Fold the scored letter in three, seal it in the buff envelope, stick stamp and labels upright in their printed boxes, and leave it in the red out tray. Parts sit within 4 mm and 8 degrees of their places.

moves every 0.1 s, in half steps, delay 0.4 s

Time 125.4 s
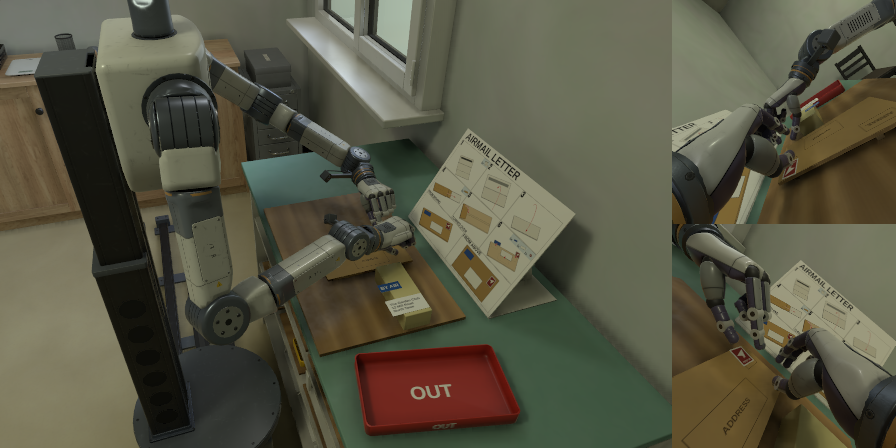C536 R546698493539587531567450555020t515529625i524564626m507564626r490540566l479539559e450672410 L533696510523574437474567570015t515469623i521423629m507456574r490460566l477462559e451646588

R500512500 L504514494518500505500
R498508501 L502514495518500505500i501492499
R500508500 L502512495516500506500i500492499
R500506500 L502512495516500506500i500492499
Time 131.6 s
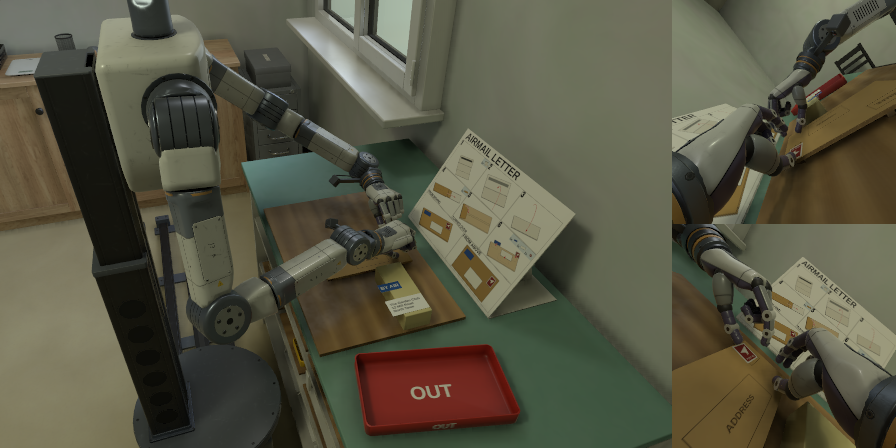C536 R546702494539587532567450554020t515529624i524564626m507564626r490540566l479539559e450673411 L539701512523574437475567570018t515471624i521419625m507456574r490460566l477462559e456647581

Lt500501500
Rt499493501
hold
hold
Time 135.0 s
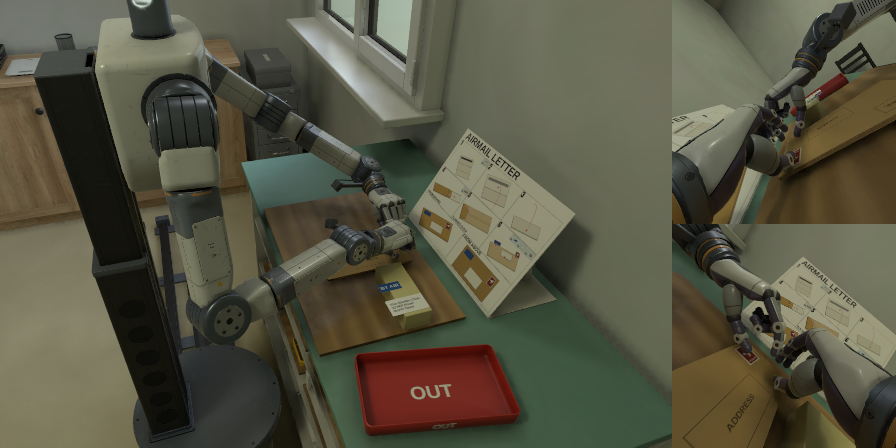C536 R546702494539587532567450555019t515530625i524564626m507564626r490540566l479539559e450673411 L541702507523574437475567570016t515469624i521419625m507456574r490460566l477462559e458648578

Rt500492501 Lt499515500
Lt499516500
L499508503t499516500
Rt500492501 L500510504t499513501
Lt499510502
L501508502t500507503
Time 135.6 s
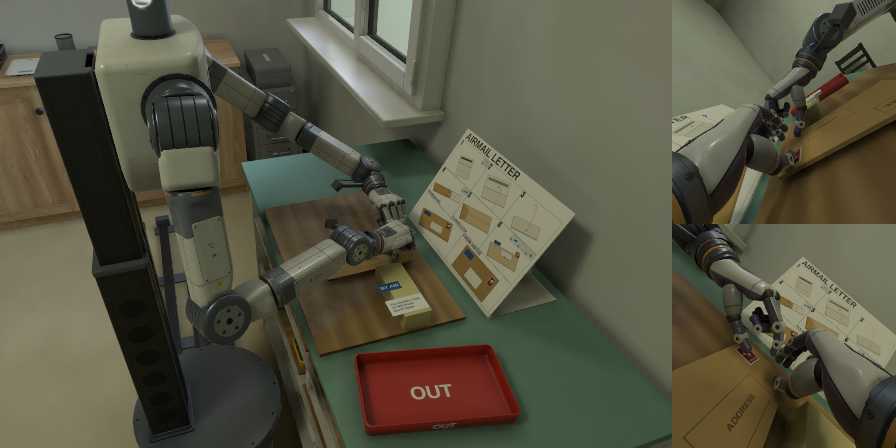C536 R546702494539587532567450555019t515530624i524564626m507564626r490540566l479539559e450673411 L541702507523574437475567570017t515469624i521419625m507456574r490460566l477462559e458648577

Rt500492501 L500504500
L502498499
L501496497
L500494500
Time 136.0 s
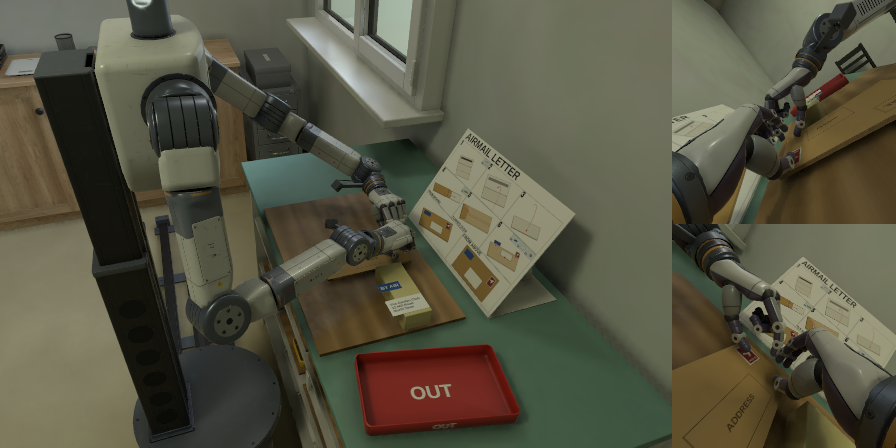C536 R546702494539587532567450554019t515530624i524564626m507564626r490540566l479539559e450673411 L541702507523574437475567570018t515471622i521419625m507456574r490460566l477462559e458648577

Rt500493501 L499494507t499506502
L496496517
L493498523t500505501
L493502523t500505501
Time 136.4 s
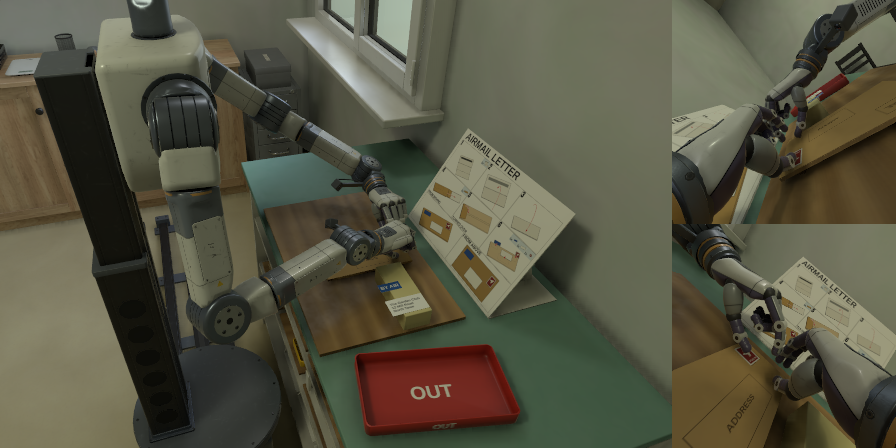C536 R546702494539587532567450554020t515530624i524564626m507564626r490540566l479539559e450673411 L541701507523574437475567570020t516473624i521419625m507456574r490460566l477462559e458647578

L496506515t500505501
L500508504t499505501
Rt500494502 L500510500t499507501
hold
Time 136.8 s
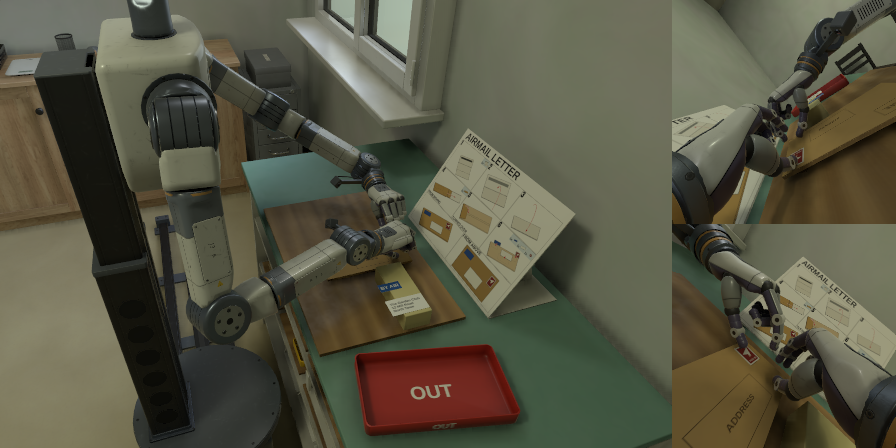C536 R546702494539587532567450554020t515530624i524564626m507564626r490540566l479539559e450673411 L540700510523574437475567570024t515476626i521419625m507456574r490460566l477462559e457647581

L501510497
hold
L502508495
hold
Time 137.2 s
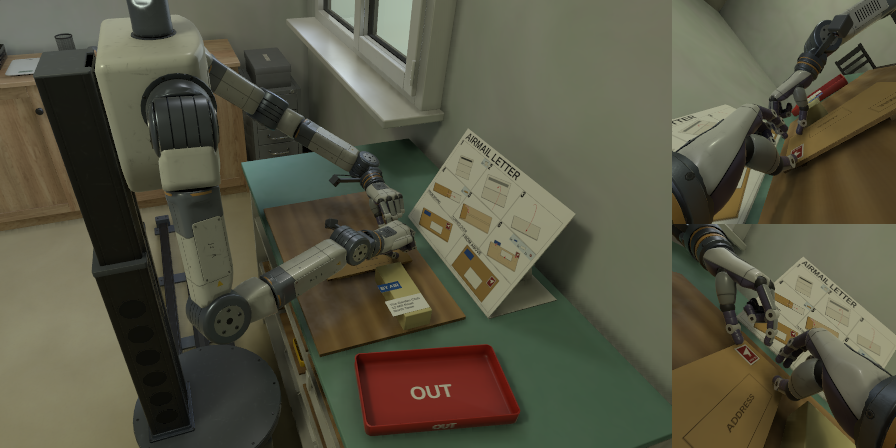C536 R546702494539587532567450555019t515530624i524564626m507564626r490540566l479539559e450673411 L539700512523574437475567570022t515474626i521419625m507456574r490460566l477462559e456647581

L503510492
hold
hold
hold
Rt501493501 L501506497
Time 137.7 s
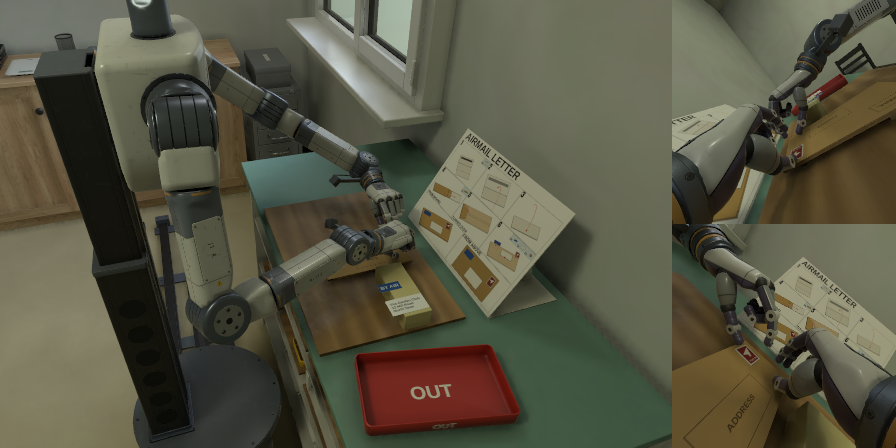C536 R546702494539587532567450555019t515530624i524564626m507564626r490540566l479539559e450673411 L539700511523574437475567570022t515475626i521419625m507456574r490460566l477462559e456647581

L500504500
L500502500
L501502502
L499500503
Rt500493501 L499498503
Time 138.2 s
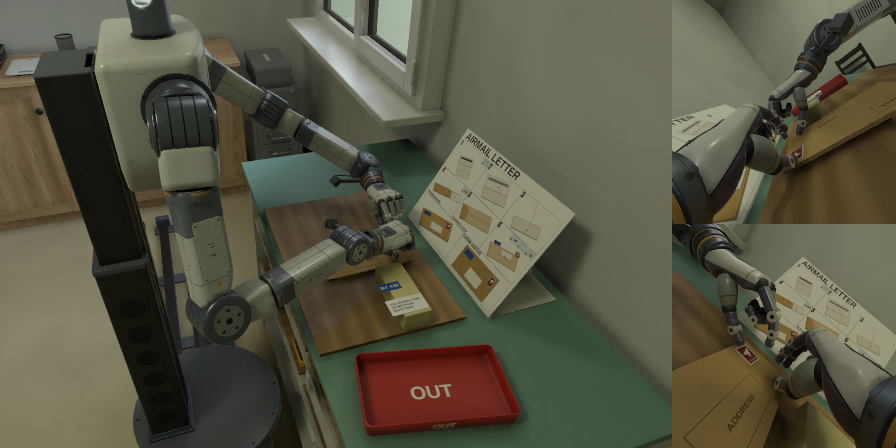C536 R546702494539587532567450555019t515530624i524564626m507564626r490540566l479539559e450673411 L540700511523574437475567570022t515475626i521419625m507456574r490460566l477462559e456647581

L499498503
L501498502
hold
hold
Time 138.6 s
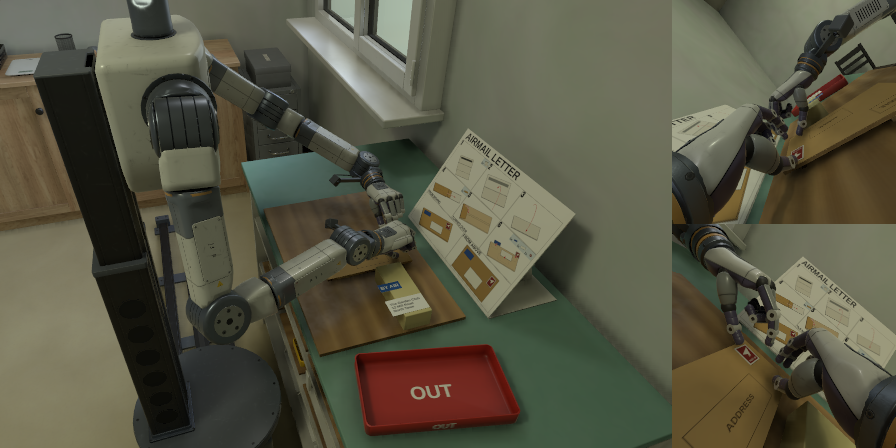C536 R546702494539587532567450554019t515530624i524564626m507564626r490540566l479539559e450673410 L539700511523574437475567570024t515477626i521419625m507456574r490460566l477462559e456647581

hold
L502496499
L500492500
L501490502
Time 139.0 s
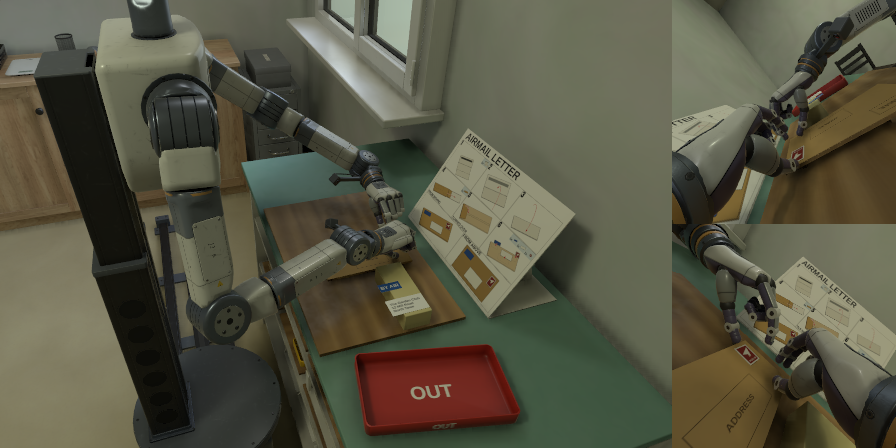C536 R546702494539587532567450555019t515530624i524564626m507564626r490540566l479539559e450673411 L539699512523574437475567570030t514483627i521419625m507456574r490460566l477462559e456647582

Rt500494501 L501492502
hold
hold
L500500500
hold
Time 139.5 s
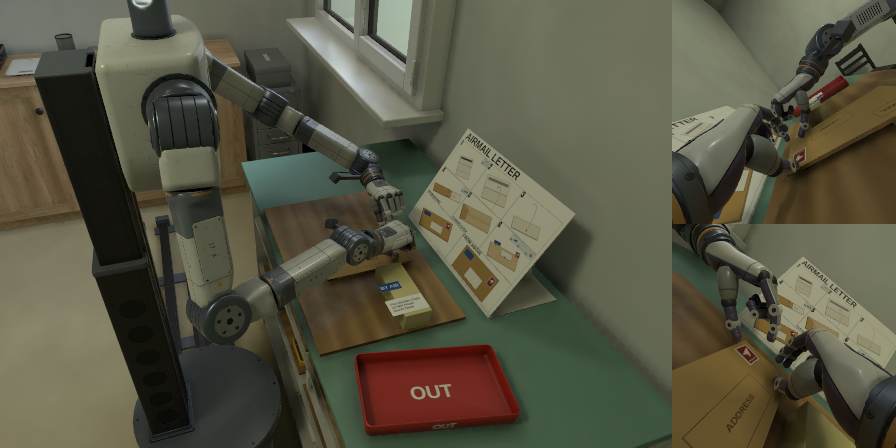C536 R546702494539587532567450555019t515530624i524564626m507564626r490540566l479539559e450673410 L539698512523574437475567570030t514483627i521419625m507456574r490460566l477462559e456646583

hold
Lt501492498
Lt501489498
hold
Lt500495499
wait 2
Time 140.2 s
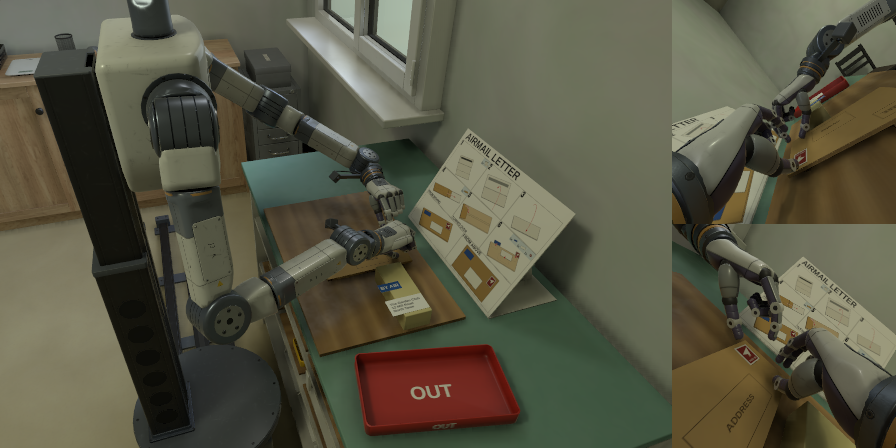C536 R546702494539587532567450555019t515530624i524564626m507564626r490540566l479539559e450673410 L539697512523574437475567570026t515479626i521419625m507456574r490460566l477462559e456646583

Lt500499500
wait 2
L502506499
L502512499
L500516500
Rt499494502 L500516500
L501512502
